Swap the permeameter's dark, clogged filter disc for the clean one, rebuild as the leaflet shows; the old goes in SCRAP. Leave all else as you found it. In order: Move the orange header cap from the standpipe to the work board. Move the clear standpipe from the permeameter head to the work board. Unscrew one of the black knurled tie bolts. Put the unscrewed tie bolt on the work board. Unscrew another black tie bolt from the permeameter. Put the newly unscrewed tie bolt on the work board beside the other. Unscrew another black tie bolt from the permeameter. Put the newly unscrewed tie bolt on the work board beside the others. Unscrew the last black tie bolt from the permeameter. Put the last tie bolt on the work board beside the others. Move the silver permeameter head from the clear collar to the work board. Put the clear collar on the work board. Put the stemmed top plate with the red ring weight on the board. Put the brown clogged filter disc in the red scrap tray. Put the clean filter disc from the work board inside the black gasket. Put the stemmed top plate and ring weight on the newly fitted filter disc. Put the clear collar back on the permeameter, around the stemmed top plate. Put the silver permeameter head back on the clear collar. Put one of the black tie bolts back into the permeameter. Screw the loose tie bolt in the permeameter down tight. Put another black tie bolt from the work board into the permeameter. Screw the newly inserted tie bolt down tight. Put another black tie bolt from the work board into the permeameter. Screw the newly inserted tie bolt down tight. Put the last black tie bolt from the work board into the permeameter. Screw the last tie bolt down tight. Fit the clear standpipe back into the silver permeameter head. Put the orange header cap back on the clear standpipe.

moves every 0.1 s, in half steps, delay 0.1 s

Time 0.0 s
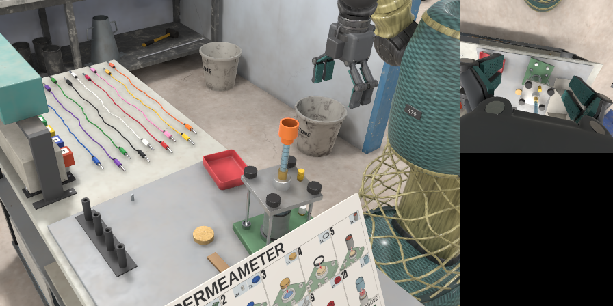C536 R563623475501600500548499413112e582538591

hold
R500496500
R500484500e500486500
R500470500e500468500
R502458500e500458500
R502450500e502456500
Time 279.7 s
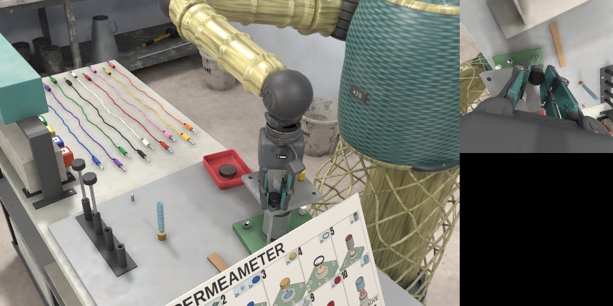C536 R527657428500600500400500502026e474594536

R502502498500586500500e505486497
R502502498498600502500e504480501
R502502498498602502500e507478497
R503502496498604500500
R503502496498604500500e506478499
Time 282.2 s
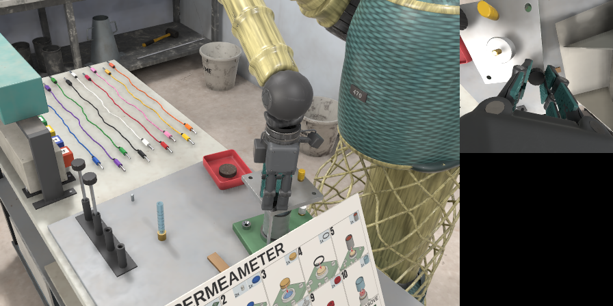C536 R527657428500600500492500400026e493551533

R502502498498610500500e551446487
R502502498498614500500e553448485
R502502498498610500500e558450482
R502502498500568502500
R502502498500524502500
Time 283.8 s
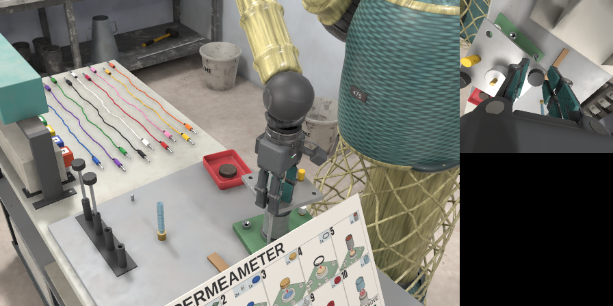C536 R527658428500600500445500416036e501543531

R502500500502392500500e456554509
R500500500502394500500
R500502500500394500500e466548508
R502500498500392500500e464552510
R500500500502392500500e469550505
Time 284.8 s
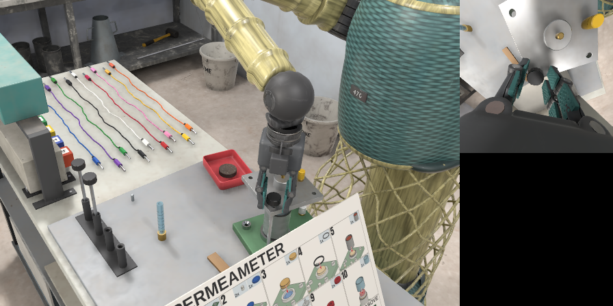C536 R527658428500600500600500490036e482569535

R502500500500398500500e485534504
R500498500500398500500e485534504
R500500500502398500500e488532500
R500502500502398500500e490530498
R502502500502398502500e490530500
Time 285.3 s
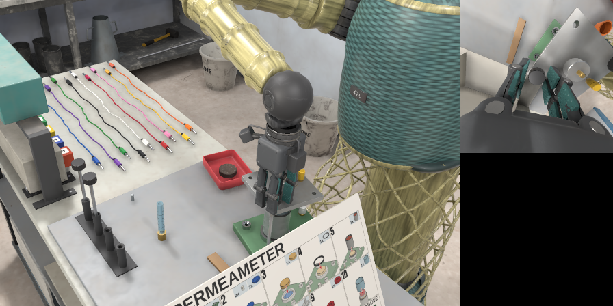C536 R527658428500600500564500577036e478579536

R502500500500398500500
R500500500500398500500e492526501
R500500498502398500500e492530499
R500500500502398500500e492530499
R502500500500398500500e494524499
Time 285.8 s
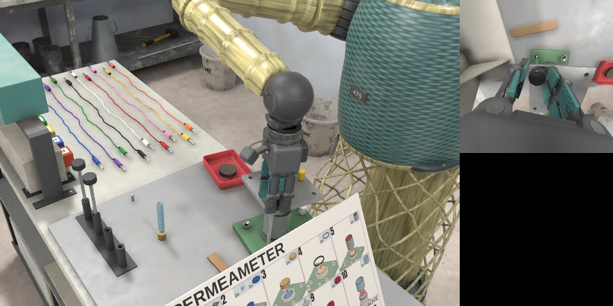C536 R527658428500600500472500596036e476587535

R502500500500398500500e494522501
R500500500502398500500e496520497
R500500500502398500500e496522497
R500500500502404500484e496522497
R500500500500468500500
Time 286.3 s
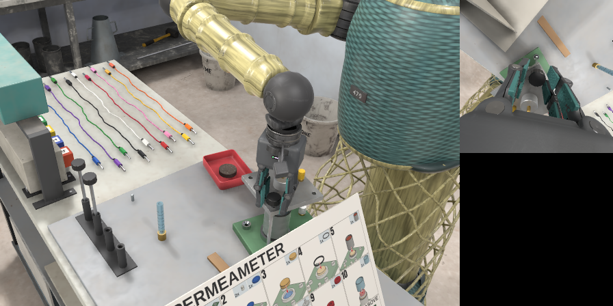C536 R527658428500600500405500531036e474593535

R500500500498550500500e502490500
R502500498498592500500e504482501
R502500498498602500500e507478497
R502500498500604500500e506476499
R502500498500604500500e506476499
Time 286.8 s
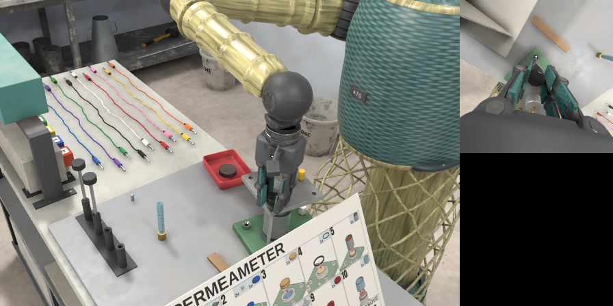C536 R527658428500600500422500562026e474591536

R504500499498604500500e506478499
R504500499498604500500
R504500499498604500500e508472499
R504500499498602500500e508476499
R505500497498602500500e508474499
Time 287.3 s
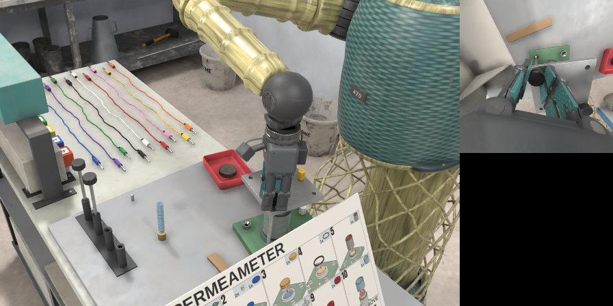C536 R527658428500600500508500600026e476584536

R505500497498604500500e511470498
R503500496498604500500e512466500
R503500496498604500500e512468500
R503500496498604502500e513468498
R503500496498604502500
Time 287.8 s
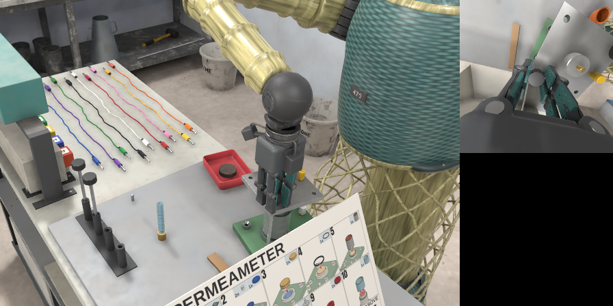C536 R527658428500600501587500549026e479576535

R503500496498604502500e516462499
R503500496498604502500
R501498496496604501500e521460498
R501498496498606502500e521462498
R501498496498608502500
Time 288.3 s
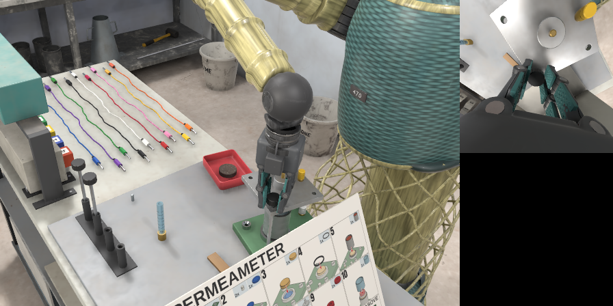C536 R527658428500600501589500455026e484566535

R501498496498608502500e529450495
R501498496498608502500e529454495
R500498498498608502500e536450492
R500498498498608502500e540446491
R500498498498610502500e544446489
